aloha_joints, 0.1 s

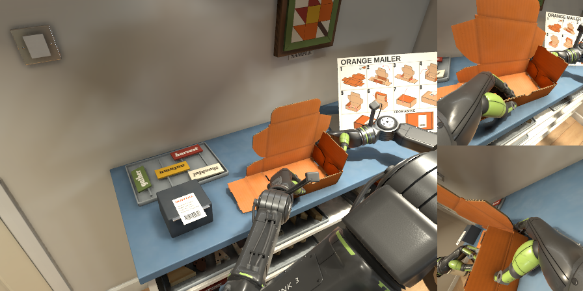R joints 19 32 -27 87 103 -52 18, 465 -71 69, -31 92 -22, 94 27 -20, 96, tips 15 -8 122, 20 104 125, 4 106 125, -13 107 122, -28 103 103. L joints 7 48 -40 120 43 -27 49, 387 71 41, 0 -72 -70, -97 17 -18, 0, tips 15 -42 124, 22 -54 126, 3 -54 125, -13 -52 122, -27 -51 110. Torso joints 381. Base. Camera -55 514 620, 75 -33 -58, -42 -90 -4
[0.127, 0.845, -0.698, 2.097, 0.743, -0.466, 0.850, 0.00, 0.015, -0.042, 0.124, 0.022, -0.054, 0.126, 0.003, -0.054, 0.125, -0.013, -0.052, 0.122, -0.027, -0.051, 0.110, 0.337, 0.554, -0.473, 1.525, 1.792, -0.909, 0.312, 1.00, 0.015, -0.008, 0.122, 0.020, 0.104, 0.125, 0.004, 0.106, 0.125, -0.013, 0.107, 0.122, -0.028, 0.103, 0.103, 0.381, 0.000, 0.000, 0.000]

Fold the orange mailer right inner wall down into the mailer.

[0.127, 0.841, -0.699, 2.094, 0.739, -0.472, 0.852, 0.00, 0.014, -0.074, 0.107, 0.019, -0.035, 0.117, 0.004, -0.048, 0.123, -0.012, -0.047, 0.120, -0.027, -0.051, 0.110, 0.335, 0.575, -0.496, 1.579, 1.742, -0.861, 0.449, 1.00, 0.017, -0.008, 0.123, 0.021, 0.108, 0.124, 0.004, 0.106, 0.125, -0.013, 0.107, 0.122, -0.028, 0.104, 0.103, 0.381, 0.000, 0.000, 0.000]
